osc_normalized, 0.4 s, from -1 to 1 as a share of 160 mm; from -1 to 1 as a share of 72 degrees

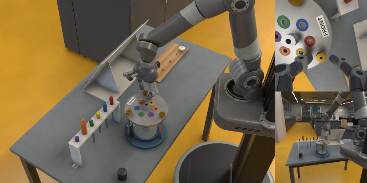R 479 48 206, 2 -2 -100, 70 -72 3, 41, tips 0 -33 176, 30 125 156, 0 31 178, -30 126 155. Base. Camera 291 1197 1431, 13 -67 -73, -98 -19 0

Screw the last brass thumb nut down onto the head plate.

[0.005, 0.005, 0.003, 0.001, 0.005, 0.584, 0.47, 0.000, 0.000, 0.000, 0.000, 0.000, 0.000, 0.000, 0.000, 0.000, 0.000, 0.000, 0.000, 0.000, 0.000, 0.000]
